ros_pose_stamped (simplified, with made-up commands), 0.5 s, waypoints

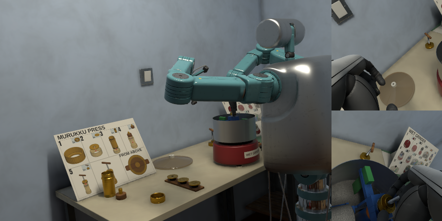R 422 -52 230, 0 0 -100, 64 -77 0, 15, tips 16 26 106, 17 67 107, 7 45 63. L 450 217 326, -7 -25 -97, -97 25 0, 25, tips 16 -19 106, 16 -75 108, 6 -43 74. Base. Camera -634 1283 528, 76 -64 -14, -65 -75 -10
right_pose: {position: {x: 0.4225, y: -0.0525, z: 0.2301}, orientation: {x: -0.940, y: -0.340, z: -0.001, w: 0.000}}
right_gripper: {position: 0.0146}
right_thumb: {thumb_x: 0.0159, thumb_y: 0.0261, thumb_z: 0.1062}
right_index: {index_x: 0.0174, index_y: 0.0665, index_z: 0.1073}
right_middle: {middle_x: 0.0065, middle_y: 0.0448, middle_z: 0.0627}
left_pose: {position: {x: 0.4500, y: 0.2174, z: 0.3262}, orientation: {x: 0.605, y: -0.785, z: 0.080, w: 0.104}}
left_gripper: {position: 0.0248}
left_thumb: {thumb_x: 0.0158, thumb_y: -0.0191, thumb_z: 0.1062}
left_index: {index_x: 0.0163, index_y: -0.0746, index_z: 0.1078}
left_middle: {middle_x: 0.0061, middle_y: -0.0433, middle_z: 0.0739}
base: {forward: 0.0000, left: 0.0000, turn_left: 0.000}

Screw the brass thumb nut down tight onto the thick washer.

right_pose: {position: {x: 0.4254, y: -0.0531, z: 0.2286}, orientation: {x: -0.644, y: -0.765, z: 0.002, w: 0.002}}
right_gripper: {position: 0.0223}
right_thumb: {thumb_x: 0.0153, thumb_y: 0.0208, thumb_z: 0.1068}
right_index: {index_x: 0.0173, index_y: 0.0714, index_z: 0.1074}
right_middle: {middle_x: 0.0065, middle_y: 0.0443, middle_z: 0.0651}
left_pose: {position: {x: 0.4497, y: 0.2171, z: 0.3264}, orientation: {x: 0.605, y: -0.784, z: 0.081, w: 0.109}}
left_gripper: {position: 0.0249}
left_thumb: {thumb_x: 0.0158, thumb_y: -0.0192, thumb_z: 0.1062}
left_index: {index_x: 0.0162, index_y: -0.0746, index_z: 0.1078}
left_middle: {middle_x: 0.0061, middle_y: -0.0434, middle_z: 0.0740}
base: {forward: 0.0000, left: 0.0001, turn_left: 0.000}
